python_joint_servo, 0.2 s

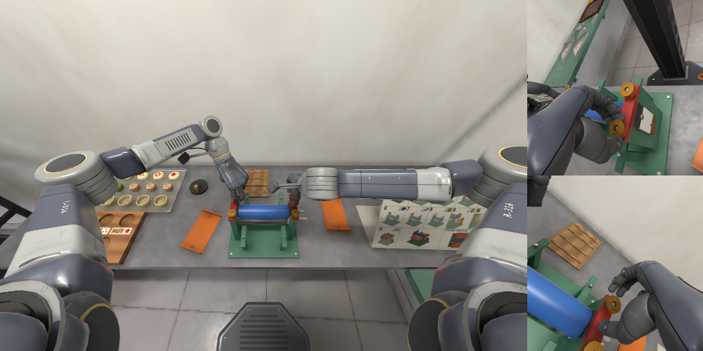R joints 39 93 -105 115 47 -67 85, 468 -101 1020, 0 0 -100, 100 7 0, 44, tips 16 16 125, 24 74 126, 6 75 125, -10 41 63, -21 39 57. L joints 27 84 -94 64 122 -92 -104, 471 105 1019, 1 0 -100, 76 65 0, 16, tips 9 -32 123, 26 -63 125, 6 -63 125, -10 -43 56, -22 -42 51. Torso joints 665. Base. Head 0 48. Camera 114 1 1524, 67 0 -75, 0 -100 0
right.servo_j([0.674, 1.615, -1.839, 2.002, 0.820, -1.174, 1.489])
right.gripper.move(0.044)
right.move_thumb(0.016, 0.016, 0.125)
right.move_index(0.024, 0.074, 0.126)
right.move_middle(0.006, 0.075, 0.125)
right.move_ring(-0.010, 0.041, 0.063)
right.move_little(-0.021, 0.039, 0.057)
left.servo_j([0.473, 1.472, -1.635, 1.118, 2.137, -1.611, -1.809])
left.gripper.move(0.016)
left.move_thumb(0.009, -0.032, 0.123)
left.move_index(0.026, -0.063, 0.125)
left.move_middle(0.006, -0.063, 0.125)
left.move_ring(-0.010, -0.043, 0.056)
left.move_little(-0.022, -0.042, 0.051)
torso.move(0.665)
base.move(0.000, 0.000, 0.000)
head.move(0.002, 0.839)

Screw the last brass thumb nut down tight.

right.servo_j([0.779, 1.681, -1.861, 1.982, 0.968, -0.865, 1.085])
right.gripper.move(0.049)
right.move_thumb(0.014, 0.015, 0.125)
right.move_index(0.024, 0.075, 0.126)
right.move_middle(0.006, 0.074, 0.125)
right.move_ring(-0.010, 0.041, 0.064)
right.move_little(-0.021, 0.039, 0.058)
left.servo_j([0.471, 1.481, -1.631, 1.118, 2.142, -1.622, -1.810])
left.gripper.move(0.000)
left.move_thumb(0.008, -0.060, 0.111)
left.move_index(0.022, -0.047, 0.119)
left.move_middle(0.006, -0.047, 0.117)
left.move_ring(-0.010, -0.043, 0.055)
left.move_little(-0.021, -0.041, 0.051)
torso.move(0.660)
